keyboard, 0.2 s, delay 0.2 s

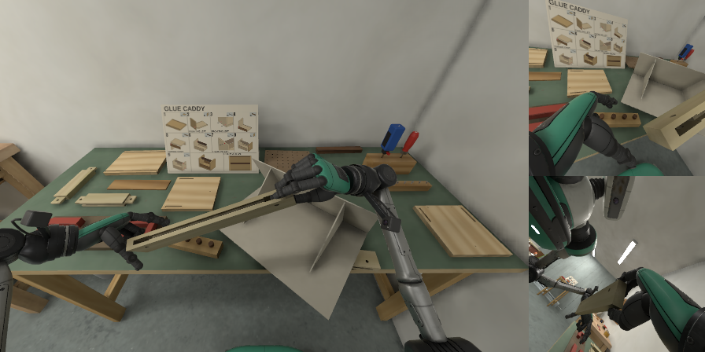R 32 260 235, -92 39 -11, -34 -89 -30, 23, tips 14 28 123, 24 77 125, 5 55 120, -10 43 56, -22 42 51. L -274 417 235, 74 66 -11, -6 -9 -99, 96, tips 15 12 123, 24 -105 124, 6 -106 126, -10 -40 66, -21 -39 60. Base. Head 0 39. Camera 559, 0 66 75, 100 0 0

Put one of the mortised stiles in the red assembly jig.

R> x15 B -1 4 0.0
